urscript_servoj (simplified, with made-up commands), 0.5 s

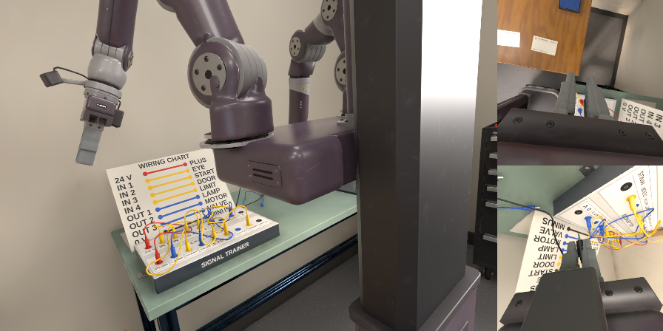R joints 10 17 78 74 101 42 13, 423 -103 976, 36 60 -71, -87 50 -2, 11. L joints 27 19 -12 143 -53 28 -69, 303 407 1178, 0 43 -90, 100 1 0, 18. Torso joints 870. Base. Camera -330 429 1240, 81 -54 -22, -57 -81 -12
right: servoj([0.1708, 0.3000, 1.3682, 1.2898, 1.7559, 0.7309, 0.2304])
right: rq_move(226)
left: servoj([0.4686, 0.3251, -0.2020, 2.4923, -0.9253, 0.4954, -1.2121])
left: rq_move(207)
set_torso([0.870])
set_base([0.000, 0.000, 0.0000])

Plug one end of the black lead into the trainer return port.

right: servoj([0.0420, 0.4777, 1.3630, 1.1102, 1.8810, 0.7060, 0.2322])
right: rq_move(255)
set_base([0.000, 0.000, -0.0001])
